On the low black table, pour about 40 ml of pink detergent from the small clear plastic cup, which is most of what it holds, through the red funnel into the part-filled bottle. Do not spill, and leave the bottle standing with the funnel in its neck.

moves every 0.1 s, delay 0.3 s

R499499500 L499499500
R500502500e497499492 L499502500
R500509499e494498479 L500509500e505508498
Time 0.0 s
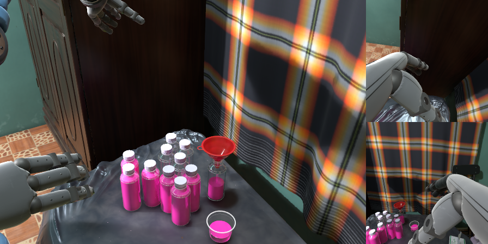C532 R452580338510566574590463521096t517487622i529606624m506607625r482607621e395624270 L463569486563567540566480428096t517513622i529394624m506393625r482393621e398516498

R501517499e494502473 L501516499e506517498
R501523499501500501500e494507475 L501522499500500501500e507522499
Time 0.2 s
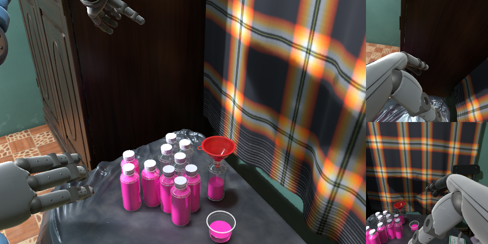C532 R452580338510566574590463521096t517487622i529606624m506607625r482607621e395624270 L463570486563567540566480428096t517513622i529394624m506393625r482393621e398516498

R500525499e494510479 L500524500e507523500
R498521500e498512484 L498521500e504522500
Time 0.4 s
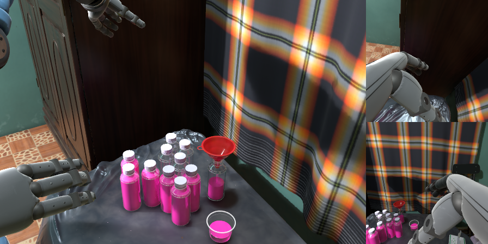C532 R453584338510567574591463521096t517487622i529606623m506607625r482607621e393624266 L464573486563567540566481428096t517513622i529394624m506393625r482393621e399517498

R498518500e501512487 L498519500e503522500
R498518500e502511487 L498518500e502522500
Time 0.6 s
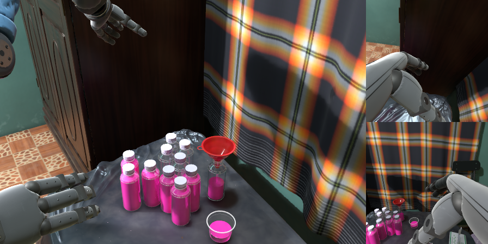C532 R453590338509566574591464521096t517487622i529606623m506607625r482607621e392625260 L464579485562568540567481428096t517513622i529394624m506393625r482393621e400522498

R498515500e503506484 L497515501e500522500
R499510500e506502484 L497509501500500499500e496520499
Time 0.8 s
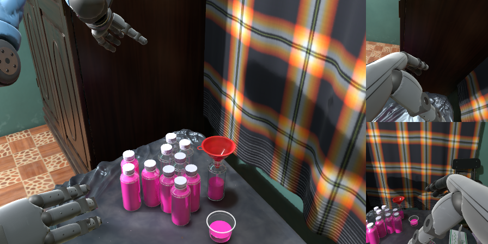C532 R453595338509566575591464521096t517487622i529606623m506607625r482607621e391628256 L464583485562568540567481428096t517513622i529394624m506393625r482393621e400528498

Re504499491 L497502501
L497498500
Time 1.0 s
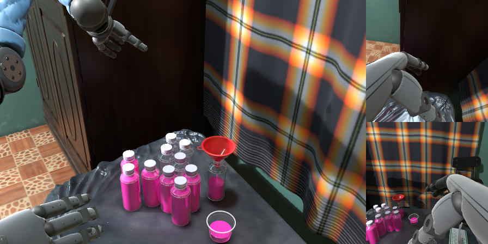C532 R453599338509566575591464521096t517487622i529606623m506607625r482607621e391630253 L464588485562568539567481428096t517513622i529394624m506393625r482393621e400533499

hold
hold
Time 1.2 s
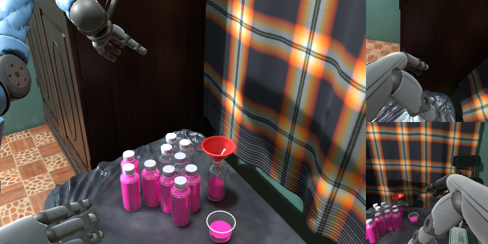C532 R453601338509566574591464521096t517487622i529606623m506607625r482607621e393631249 L464590486563567539566480428096t517513622i529394624m506393625r482393621e398538499

hold
L500499500
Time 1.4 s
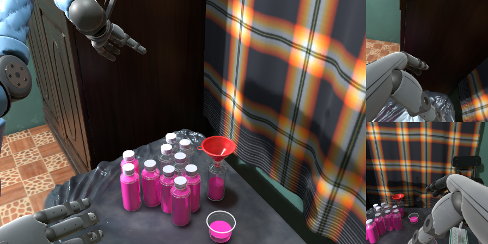C532 R453600338509566575591464521096t517487622i529606623m506607625r482607621e393630249 L463589486563567539566480428096t517513622i529394624m506393625r482393621e397538499

L501500499499499498500
L504502497496498496500
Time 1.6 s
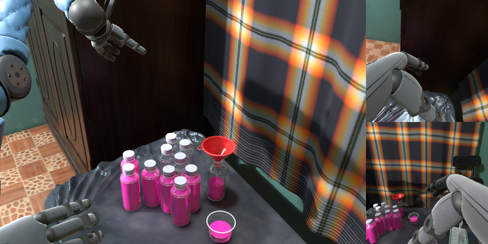C532 R453601338509566575591464521096t517487622i529606623m506607625r482607621e393630249 L463589486563567539566480428096t517513622i529394624m506393625r482393621e397538499

L508505495493497494500
L511508493489496492500e514513509
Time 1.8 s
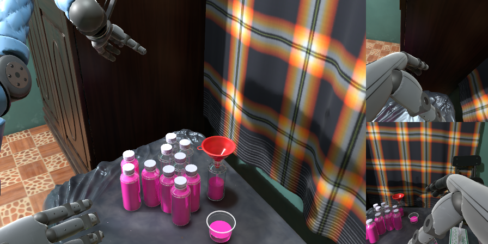C532 R453601338509566575591464521096t517487622i529606623m506607625r482607621e393630249 L463589485563567539566480428096t517513622i529394624m506393625r482393621e398538499

L514512490485494490500e517519513
L517514487481491488500e520522513
